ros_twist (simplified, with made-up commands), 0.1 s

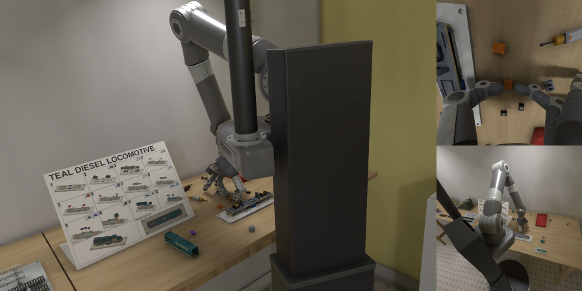R 432 91 13, -1 0 -100, 91 42 -1, 19, tips 0 -22 158, 30 125 157, 0 20 160, -30 125 157. Base. Camera -765 371 596, 94 -20 -29, -23 -97 -9

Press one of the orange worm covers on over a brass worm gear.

twist: {linear: {x: 0.001, y: -0.001, z: -0.011}, angular: {x: 0.00, y: 0.00, z: 0.00}}
gripper: {position: 0.011}
thumb: {thumb_x: 0.000, thumb_y: 0.009, thumb_z: 0.000}
index: {index_x: 0.000, index_y: 0.000, index_z: 0.000}
middle: {middle_x: 0.000, middle_y: -0.018, middle_z: 0.000}
ring: {ring_x: 0.000, ring_y: 0.000, ring_z: 0.000}
cmd_vel: {linear: {x: 0.000, y: 0.000}, angular: {z: 0.00}}
